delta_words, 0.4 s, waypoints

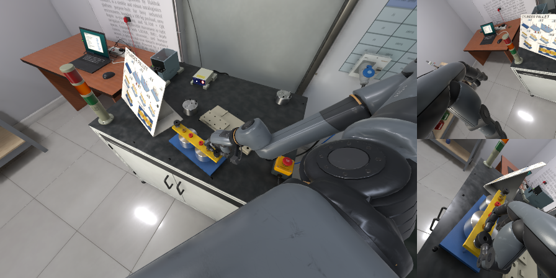R 36 555 335, -3 100 1, -80 -3 60, 12, tips 17 26 108, 26 65 110, 6 45 63, -14 43 56. L -525 124 74, 0 100 0, 48 0 -88, 96, tips 17 13 122, 29 -106 123, 6 -107 125, -18 -107 121. Base. Head -28 54. Camera 676, 0 81 58, 100 0 0

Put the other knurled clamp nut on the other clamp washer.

R up 1 near 1 tipaway 0 open 1t500499500i500501500m500500500r500500500 L right 0 tipaway 0 B500500500
